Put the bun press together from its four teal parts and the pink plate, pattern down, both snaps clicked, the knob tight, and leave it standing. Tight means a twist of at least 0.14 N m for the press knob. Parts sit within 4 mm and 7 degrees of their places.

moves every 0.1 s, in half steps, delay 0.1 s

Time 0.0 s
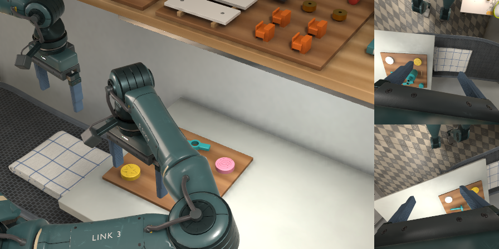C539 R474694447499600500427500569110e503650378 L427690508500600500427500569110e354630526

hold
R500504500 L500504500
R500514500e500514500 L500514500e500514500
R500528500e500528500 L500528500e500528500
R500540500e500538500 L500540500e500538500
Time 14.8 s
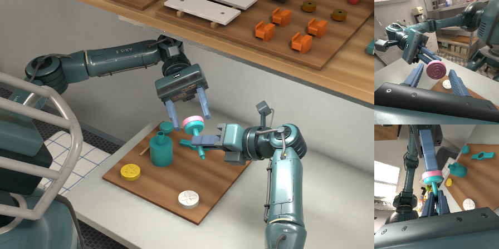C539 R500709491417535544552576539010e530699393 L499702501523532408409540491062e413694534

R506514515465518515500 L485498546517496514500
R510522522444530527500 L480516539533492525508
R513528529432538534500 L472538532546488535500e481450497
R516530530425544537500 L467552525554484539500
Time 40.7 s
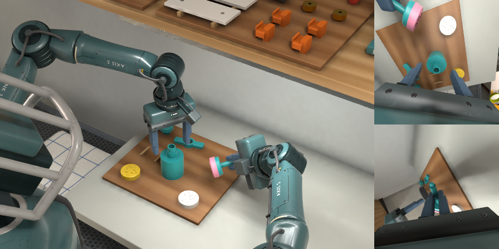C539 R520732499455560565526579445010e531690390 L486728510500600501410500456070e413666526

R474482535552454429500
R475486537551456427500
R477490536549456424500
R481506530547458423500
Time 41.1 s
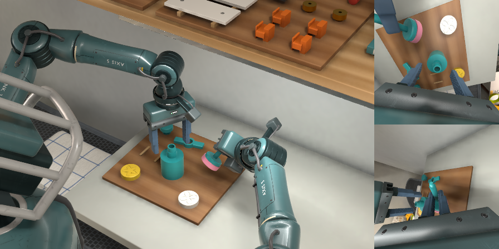C539 R514728508463555575582557499010e531693391 L486728511500600500410500455070e413667526

R488522523541460425500
R493532514534468437500
R498532505523478457500
R500528500512490477500
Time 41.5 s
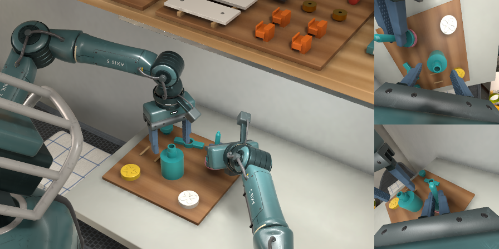C539 R512733513469550581594507532010e531700393 L486728511500600500410500455070e413667526

R502522499
hold
R502504499
hold
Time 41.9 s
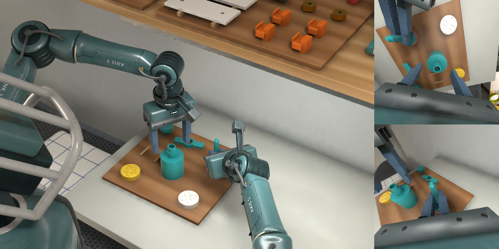C539 R512737512470549582594500535010e531703392 L486728511500600500410500455070e413667526

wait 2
R500502500
R500506500
R500508500
R500508500
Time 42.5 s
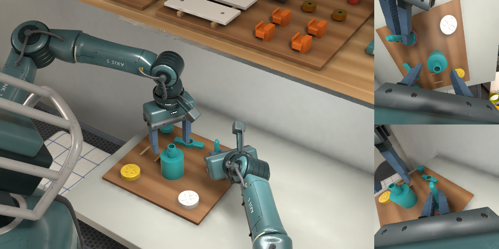C539 R512738512470549581594500535010e531703392 L486728511500600500410500455070e413667526

R500510500
R500510500
R500500500
hold
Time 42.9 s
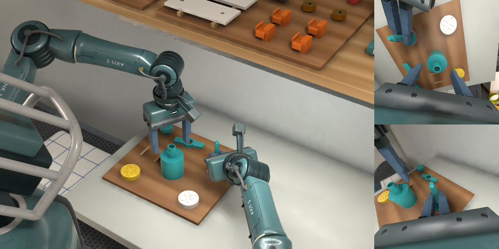C539 R512738512470549582594500535010e531704392 L486728511500600500410500455070e413667526

hold
hold
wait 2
L501512497
L503528492
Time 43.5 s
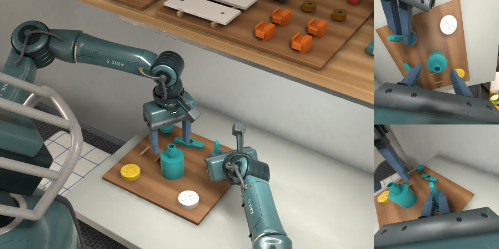C539 R512738512470549582594500535010e531704392 L486728511500600500410500455070e413667526

L501542493
L501544497
L500540500
L500534500500500500495
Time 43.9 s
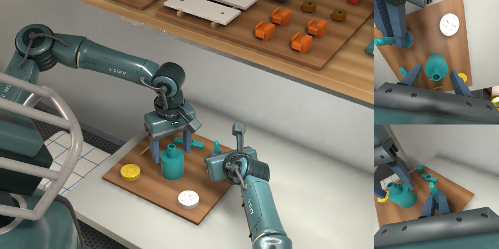C539 R512738512470549581594500535010e531704392 L487735510500600500410500456070e414670527

L500524500
R500500500500500500518 L500516500500500500460
L500508500500500500460
L500502500500500500460
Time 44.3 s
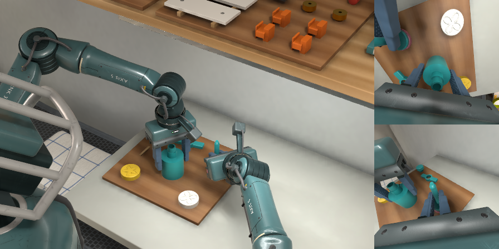C539 R512738512470549581594500535017e531704393 L487741510500600500410500455057e415672528

L500502500500500500490
R502498495 L500496500500498500490
R509490472507500501500 L507468501500492500490
R520478445516500506500 L521432502500482500500
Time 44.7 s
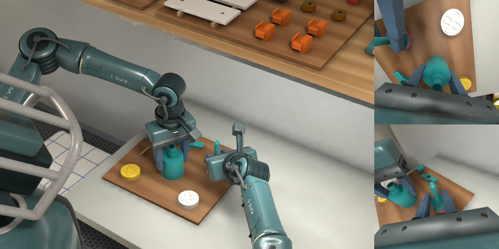C539 R512738512470549581594500535028e531704392 L487741510500600500411500455055e415672528

R527464427530500513500 L543406503502470499500e525460467
R530456424542500516500 L556398504502464499500e542458455
R531454441539500514500 L554414504500468500500e543470459
R526458465527500508500 L543436503500476500500
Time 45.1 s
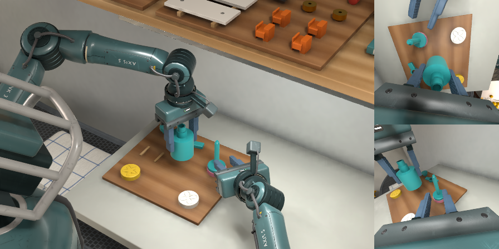C539 R518731498467530590594500534028e533715374 L494723510500600500421500438055e420665522

R512472488513500505500 L530466504500484500500
L522488501
R500498500 L513500499
R500500500 L504500500502500499500
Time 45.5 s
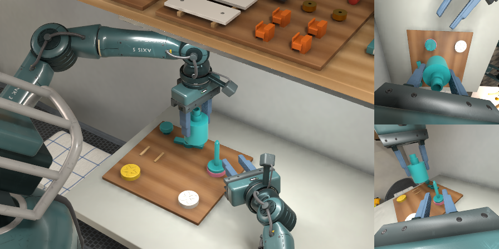C539 R521725494467517593594500534028e532721368 L502714511500600500430499429055e427663516

L500500500
hold
hold
hold
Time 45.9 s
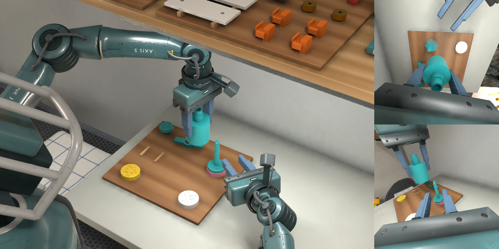C539 R521725494467517593594500534028e532721368 L502715510500600500430500429055e427663516

hold
L521500497
L542500497
L550502495
L545506498
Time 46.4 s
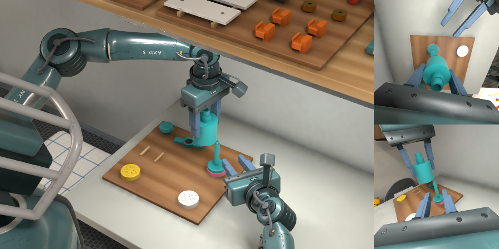C539 R521725494467517593594500534028e532721368 L506715510500600500430500429055e431664514

L529518501503500501500
L513534501507500506500
L503544503515500513500
L499546503520500520500
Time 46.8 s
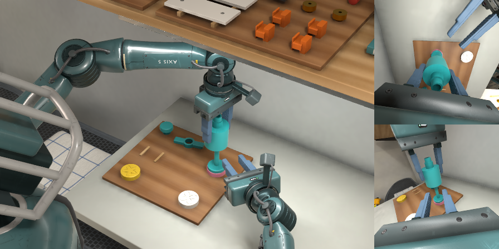C539 R521725494467517593594500534028e532721368 L513720510496600503430500429055e439668509

L497542503522500521500
L495536504519500518500
L496526502511500510500
L500516500504500505500
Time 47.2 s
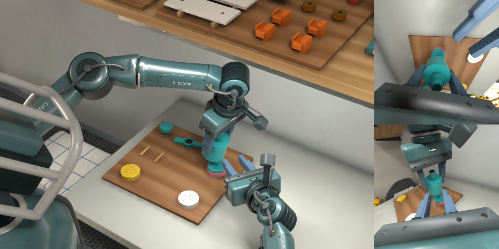C539 R521725494467517593594500534028e532721368 L512729511483597517430500429055e446672503

L502510499
L502506499
L502504499
L499504498
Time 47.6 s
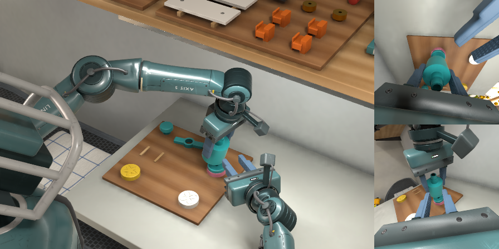C539 R521725494467517593594500534028e532721368 L513731511481597518430500429055e448674502

L498502501
L497502503
L497502503
L497502503
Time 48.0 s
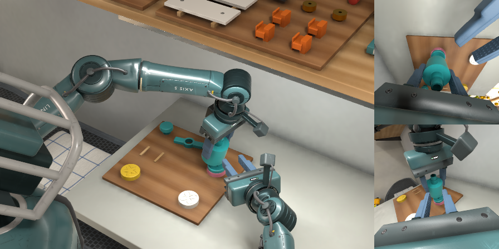C539 R521725494467517593594500534028e532721368 L512731511482597518430500429055e447674503

L497502503
L498504501499500498500
L499506498492500492500
L503506497488500488500
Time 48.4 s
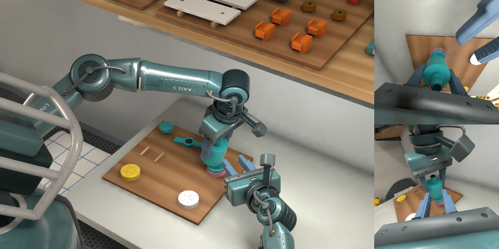C539 R521725494467517593594500534028e532721368 L512732511483597518430500429055e447674504

L503504497490500491500
hold
hold
hold
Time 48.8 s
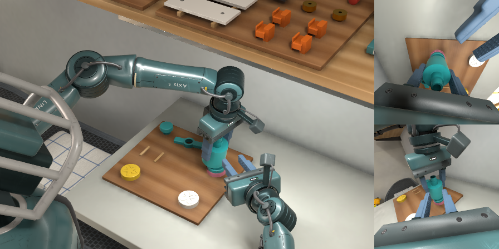C539 R521725494467517593594500534028e532721368 L512733511488599512430500429055e444674507

L504508498491500489500
L507518495480500478500e466498537
L505524496481500482500e471504533
L503526497489500490500
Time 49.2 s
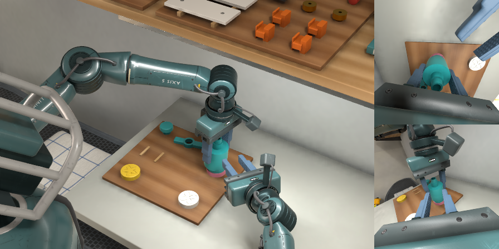C539 R521726494467517593594500534028e532721368 L513736510497600503430500429055e441674511

L501528497
L499524498
L500516500
L500508500500500500516
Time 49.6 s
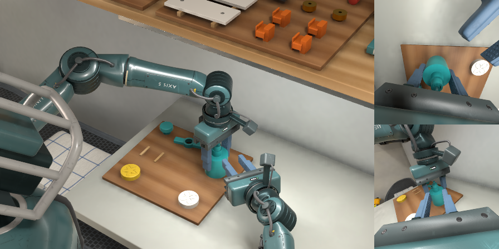C539 R521725494467517593594500534028e532721368 L513741510500600500430500429055e439676514

hold
hold
hold
L500494500500498500500
